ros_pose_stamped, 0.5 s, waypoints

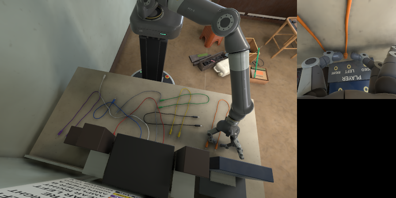R 620 534 8, 58 -6 -81, 26 96 12, 21, tips 0 -23 157, 30 125 157, 0 21 160, -30 124 157. Base. Camera 817 158 863, -42 -10 -90, -22 98 0
pose: {position: {x: 0.6196, y: 0.5343, z: 0.0082}, orientation: {x: 0.144, y: 0.941, z: 0.016, w: 0.305}}
gripper: {position: 0.0206}
thumb: {thumb_x: 0.0000, thumb_y: -0.0226, thumb_z: 0.1567}
index: {index_x: 0.0303, index_y: 0.1247, index_z: 0.1571}
middle: {middle_x: 0.0000, middle_y: 0.0213, middle_z: 0.1602}
ring: {ring_x: -0.0303, ring_y: 0.1244, ring_z: 0.1567}
base: {forward: 0.0000, left: 0.0000, turn_left: 0.000}

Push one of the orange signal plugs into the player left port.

pose: {position: {x: 0.6302, y: 0.5315, z: 0.0070}, orientation: {x: 0.143, y: 0.941, z: 0.017, w: 0.305}}
gripper: {position: 0.0223}
thumb: {thumb_x: 0.0000, thumb_y: -0.0241, thumb_z: 0.1583}
index: {index_x: 0.0303, index_y: 0.1247, index_z: 0.1572}
middle: {middle_x: 0.0000, middle_y: 0.0211, middle_z: 0.1602}
ring: {ring_x: -0.0303, ring_y: 0.1242, ring_z: 0.1566}
base: {forward: 0.0002, left: 0.0000, turn_left: 0.000}
